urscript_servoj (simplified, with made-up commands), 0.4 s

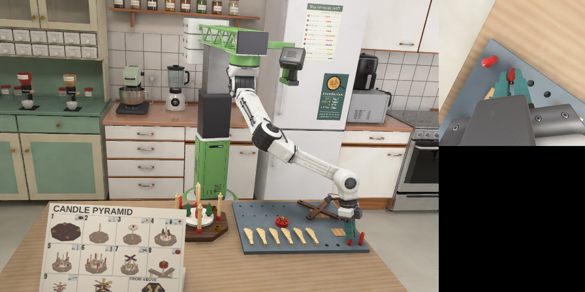R joints 9 71 -108 74 64 -56 44, 922 269 63, 22 14 -96, 54 -84 0, 12. Torso joints 529. Base. Camera 1811 -602 834, -88 30 -36, 30 95 6
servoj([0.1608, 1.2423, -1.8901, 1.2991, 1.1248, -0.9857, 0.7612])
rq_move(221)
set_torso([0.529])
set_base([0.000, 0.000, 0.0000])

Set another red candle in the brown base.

servoj([0.2109, 1.2990, -1.8636, 1.4077, 1.1431, -1.0488, 0.7760])
rq_move(255)
